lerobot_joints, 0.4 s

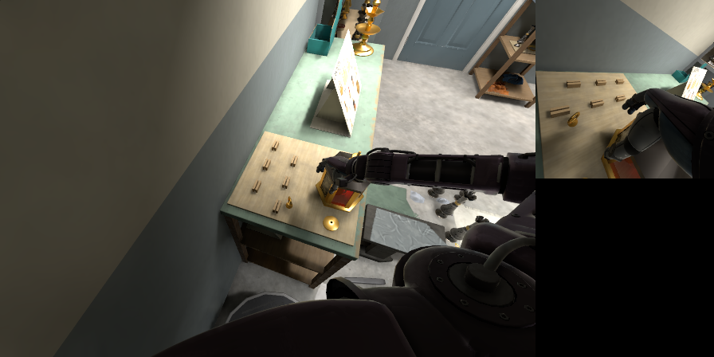R joints 59 84 -96 118 30 -30 74, 406 -303 174, 2 19 -98, 100 -3 1, 66, tips 12 0 105, 20 79 106, 5 78 105, -8 33 56, -18 33 50. Torso joints 810. Base. Head -18 56. Camera 117 -25 718, 53 -17 -83, -31 -95 0
{"j1.pos": 59.4, "j2.pos": 83.9, "j3.pos": -96.4, "j4.pos": 118.1, "j5.pos": 30.1, "j6.pos": -29.7, "j7.pos": 73.9, "grip.pos": 82, "thumb_x.pos": 12.3, "thumb_y.pos": 0.2, "thumb_z.pos": 104.8, "index_x.pos": 19.5, "index_y.pos": 78.9, "index_z.pos": 105.6, "middle_x.pos": 5.0, "middle_y.pos": 78.5, "middle_z.pos": 105.0, "ring_x.pos": -7.9, "ring_y.pos": 33.4, "ring_z.pos": 55.7, "little_x.pos": -18.0, "little_y.pos": 32.7, "little_z.pos": 50.2, "t1.pos": 809.5, "forward.pos": 0.0, "left.pos": 0.0, "turn_left.pos": 0.0, "pan.pos": -17.9, "tilt.pos": 56.1}

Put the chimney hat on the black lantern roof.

{"j1.pos": 46.7, "j2.pos": 82.2, "j3.pos": -97.7, "j4.pos": 126.3, "j5.pos": -2.2, "j6.pos": -42.5, "j7.pos": 99.7, "grip.pos": 82, "thumb_x.pos": 12.3, "thumb_y.pos": 0.5, "thumb_z.pos": 104.9, "index_x.pos": 19.6, "index_y.pos": 78.7, "index_z.pos": 105.7, "middle_x.pos": 5.5, "middle_y.pos": 77.9, "middle_z.pos": 105.5, "ring_x.pos": -8.0, "ring_y.pos": 33.3, "ring_z.pos": 55.7, "little_x.pos": -17.9, "little_y.pos": 32.7, "little_z.pos": 49.6, "t1.pos": 809.5, "forward.pos": 0.0, "left.pos": 0.0, "turn_left.pos": 0.0, "pan.pos": -17.8, "tilt.pos": 56.1}
